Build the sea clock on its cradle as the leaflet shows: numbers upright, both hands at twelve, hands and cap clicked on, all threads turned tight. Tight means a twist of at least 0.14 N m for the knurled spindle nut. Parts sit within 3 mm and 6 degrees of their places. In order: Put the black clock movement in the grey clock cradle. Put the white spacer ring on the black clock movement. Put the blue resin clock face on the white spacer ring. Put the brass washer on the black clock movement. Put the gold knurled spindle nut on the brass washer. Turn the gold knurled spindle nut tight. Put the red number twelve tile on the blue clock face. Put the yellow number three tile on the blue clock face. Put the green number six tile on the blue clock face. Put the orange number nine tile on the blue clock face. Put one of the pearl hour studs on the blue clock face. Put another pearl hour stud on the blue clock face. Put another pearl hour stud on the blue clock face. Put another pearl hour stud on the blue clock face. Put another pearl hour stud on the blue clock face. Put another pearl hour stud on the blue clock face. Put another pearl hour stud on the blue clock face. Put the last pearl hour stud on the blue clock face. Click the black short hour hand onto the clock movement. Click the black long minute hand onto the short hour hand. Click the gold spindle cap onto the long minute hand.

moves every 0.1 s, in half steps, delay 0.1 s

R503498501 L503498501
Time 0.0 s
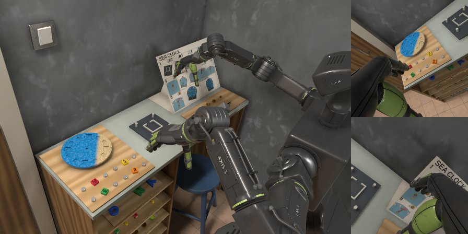C538 R525658518500600500422500563096t515488623i521606624m504606625r487607622l472604602e611641522 L508648389500600500578501437096t515512623i521394624m504394625r487393622l472396602e556626308

E490506
E469519
E446533
E438538
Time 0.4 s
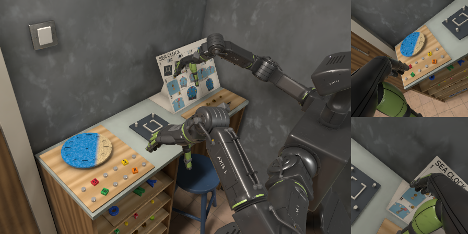C538 R525658518500600500422500563096t515488623i521606624m504606625r487607622l472604602e611641522 L508648389500600500578500437096t515512623i521394624m504394625r487393622l472396602e556626308

E452530
hold
hold
hold
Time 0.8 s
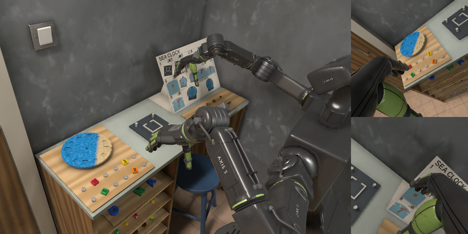C538 R525658518500600500422500563096t515488623i521606624m504606625r487607622l472604602e611641522 L508648389500600500578500437096t515512623i521394624m504394625r487393622l472396602e556626308

hold
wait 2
R521498491
R539498481
R557498472
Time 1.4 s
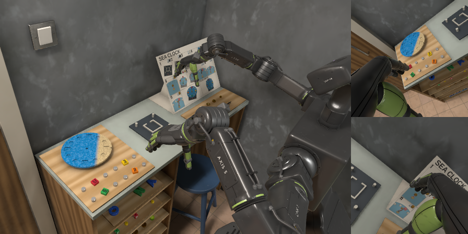C538 R526658517500600500422500563096t515488623i521606624m504606625r487607622l472604602e612641523 L507648389500600500578500437096t515512623i521394624m504394625r487393622l472396602e556626308

R571496465
R577496460e545486527
R579498459e551466527
R575498461e552456522
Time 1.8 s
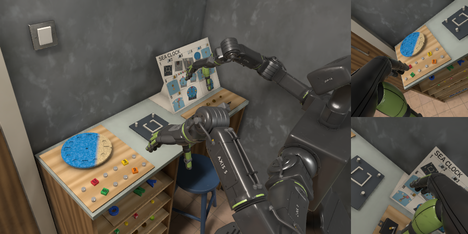C538 R540658510500600500422500563096t515488623i521606624m504606625r487607622l472604602e620641528 L508648389500600500578500437096t515512623i521394624m504394625r487393622l472396602e556626308

R566498464e544460516
R554498472e535470511
R539498481e526474506
R522498490
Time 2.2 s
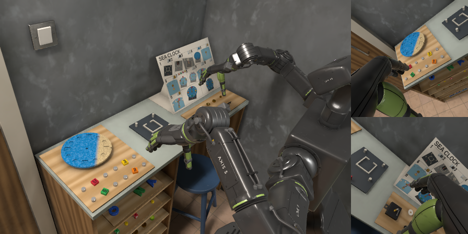C538 R553658502500600500422500563096t515488623i521606624m504606625r487607622l472604602e630634532 L508648389500600500578500437096t515512623i521394624m504394625r487393622l472396602e556626308

hold
hold
hold
hold
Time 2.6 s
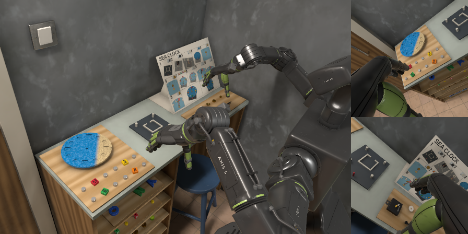C538 R556658500500600500422500563096t515488623i521606624m504606625r487607622l472604602e631632533 L508648389500600501578500437096t515512623i521394624m504394625r487393622l472396602e556626308

hold
R504498501
R506496502
hold
hold
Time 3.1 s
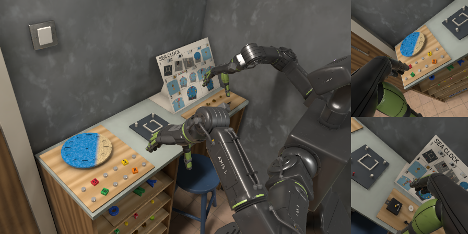C538 R556657501500600500422500563096t515488623i521606624m504606625r487607622l472604602e632632533 L508648389500600500578500437096t515512623i521394624m504394625r487393622l472396602e556626308

hold
R502496501 L503492500
R502484501e498484499 L503482500e500484500
R503468500e500468500 L503468503e500468500
R503454500e498456499 L503454503e499458502
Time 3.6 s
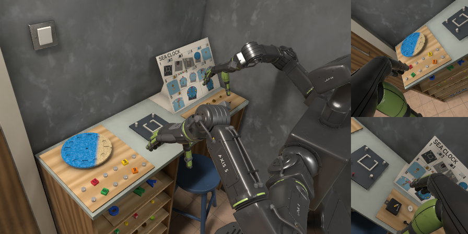C538 R556655501500600500422500563096t515488623i521606624m504606625r487607622l472604602e632630533 L508645389500600500578500437096t515512623i521394624m504394625r487393622l472396602e556625308

R502450501e498454499 L502448501e499456502
R502450501e498454499 L502448501e499456502
R503454500e498458499 L503452500e500458500
R503458500e500460500 L503458500e500460500
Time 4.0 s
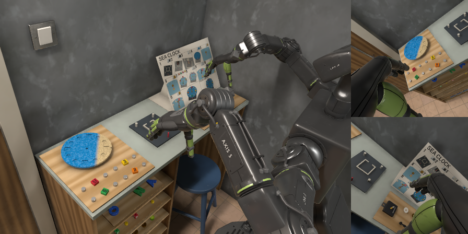C538 R556645501500600500422501563096t515488623i521606624m504606625r487607622l472604602e632620532 L508635389500600500578500437096t515512623i521394624m504394625r487393622l472396602e555615308

R504458501e500460500 L503458500e500460500
R503458503e500460500 L503458503e500460500
R503460503e500462500 L503460503e500462500
R503470500e500466500 L504468501e501466498
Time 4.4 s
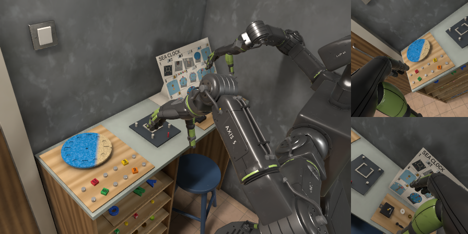C538 R556636501500600500422500563096t515488623i521606624m504606625r487607622l472604602e632612532 L508626389500600500578500437096t515512623i521394624m504394625r487393622l472396602e555606308

R503484500e500478503 Le503476497
L503494500
hold
hold
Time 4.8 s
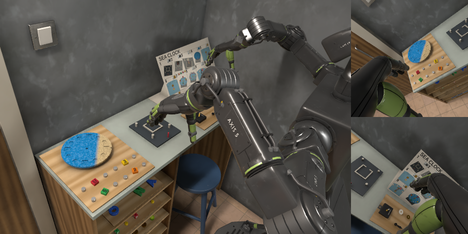C538 R556633501500600500422500563096t515488623i521606624m504606625r487607622l472604602e632607533 L507623389500600500578500437096t515512623i521394624m504394625r487393622l472396602e556601308

hold
hold
B502505500
B507514500
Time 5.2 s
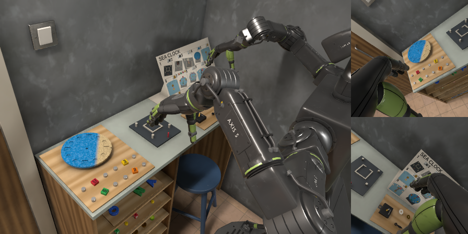C538 R556633501500600500422500563096t515488623i521606624m504606625r487607622l472604602e632607533 L508623389500600500578500437096t515512623i521394624m504394625r487393622l472396602e556601308

R500498497 B513526499
B518537499
B521545499
B524550499
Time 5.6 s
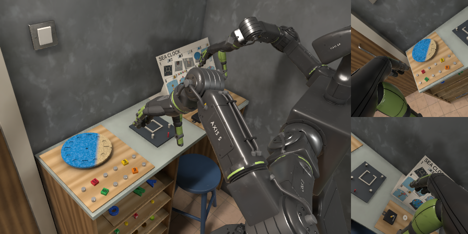C538 R545633495500600500423500563096t515488623i521606624m504606625r487607622l472604602e621607528 L496623384499600500578501437096t515512623i521394624m504394625r487393622l472396602e545601303

B525552498
B525551498
B523548499
B520541499
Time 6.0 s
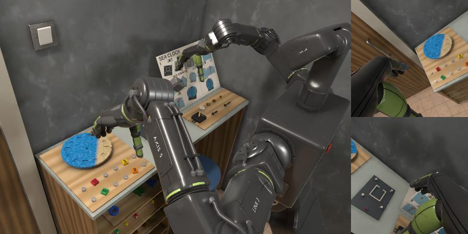C538 R524633485501600500423501564096t515488623i521606624m504606625r487607622l472604602e600607517 L474623374500600501577500437096t515512623i521394624m504394625r487393622l472396602e523601293

B515532499
B510521499
hold
B508501500
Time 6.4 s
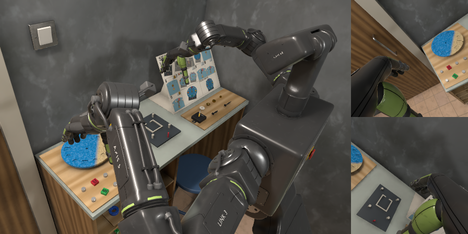C538 R509633478501600500423501564096t515488623i521606624m504606625r487607622l472604602e587607511 L459623367500600501577500436096t515512623i521394624m504394625r487393622l472396602e508601287

B520498500
B533498500
B539498500
B538498500
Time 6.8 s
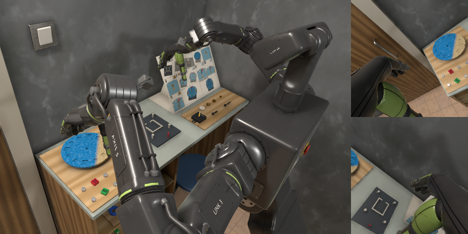C538 R504632485500600500423500564096t515488623i521606624m504606625r487607622l472604602e580607516 L455622374499600501577501436096t515512623i521394624m504394625r487393622l472396602e502601292

B529499500
B514499500
hold
hold
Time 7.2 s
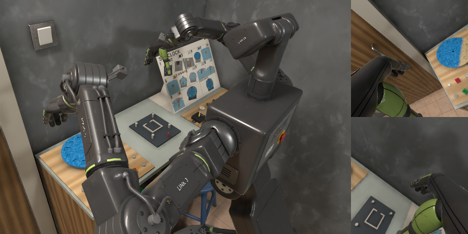C538 R493634494501600499423501564096t515488623i521606624m504606625r487607622l472604602e571607524 L443624383501600500577499436096t515512623i521394624m504394625r487393622l472396602e493601300

hold
hold
hold
hold
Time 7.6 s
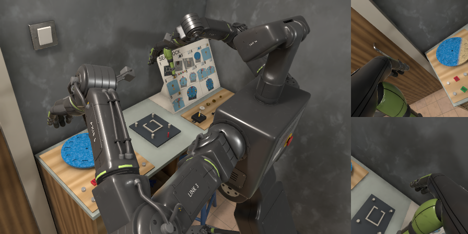C538 R496633492500600500423500564096t515488623i521606624m504606625r487607622l472604602e571607524 L446623381500600501577501436096t515512623i521394624m504394625r487393622l472396602e493601300

hold
hold
hold
hold
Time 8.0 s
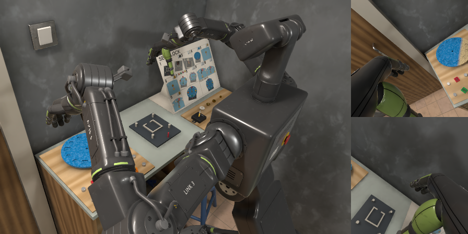C538 R495633492500600500423500564096t515488623i521606624m504606625r487607622l472604602e571607524 L446623381500600500577500436096t515512623i521394624m504394625r487393622l472396602e493601300

R500500500
R500504497496500499500
R502506491489500501500
R504506485483500502500e509504505 L504498501
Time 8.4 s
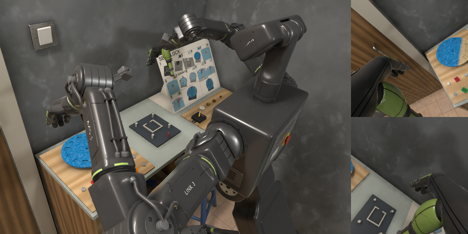C538 R495634492501600497423502564096t515488623i521606624m504606625r487607622l472604602e571607524 L445623381500600500577500436096t515512623i521394624m504394625r487393622l472396602e493601300

R508508478480498502500e513502506
R508508471475500503500e511508506
R508510465466500503500e512516507
R507508459459502503500e516514508
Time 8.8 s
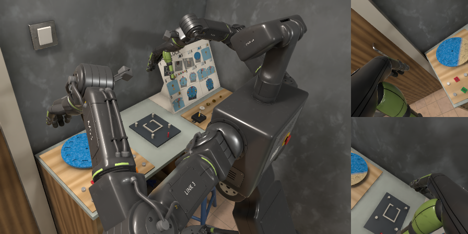C538 R496636485499598480423512562096t515488623i521606624m504606625r487607622l472604602e573608525 L446623381500600500577500436096t515512623i521394624m504394625r487393622l472396602e493601300

R510506454453504500500e515516507
R512498448448504501500e519516508
R514490445442506499500e525516510
R516480443434510498500e524522509
